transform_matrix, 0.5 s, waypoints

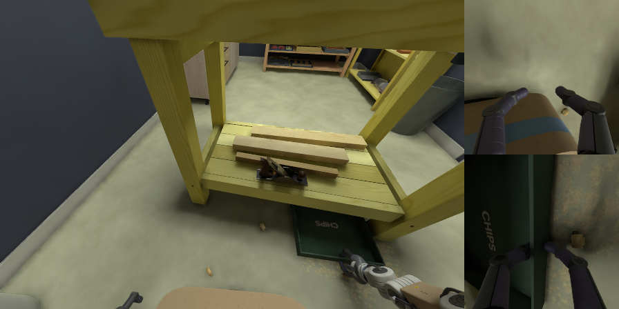R 395 -485 35, 41 -3 -91, -91 7 -41, 10, tips 0 -14 145, 0 12 147. L 176 320 154, 28 0 -96, 96 -1 28, 46, tips 0 31 146, 0 -31 146. Base. Head 4 46. Camera 219 5 882, 69 5 -72, 7 -100 0
right matrix: -0.076 -0.911 0.406 0.395 -0.997 0.069 -0.034 -0.485 0.003 -0.407 -0.913 0.035; gripper: 0.010; thumb: 0.000 -0.014 0.145; index: 0.000 0.012 0.147
left matrix: 0.006 0.961 0.276 0.176 1.000 -0.006 0.001 0.320 0.003 0.276 -0.961 0.154; gripper: 0.046; thumb: 0.000 0.031 0.146; index: 0.000 -0.031 0.146
base: 0.000 0.000 0.000
head: 0.067 0.799

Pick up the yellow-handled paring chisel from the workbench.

right matrix: -0.067 -0.918 0.391 0.381 -0.998 0.061 -0.028 -0.472 0.002 -0.392 -0.920 0.106; gripper: 0.030; thumb: 0.000 -0.023 0.146; index: 0.000 0.023 0.147
left gripper: 0.045
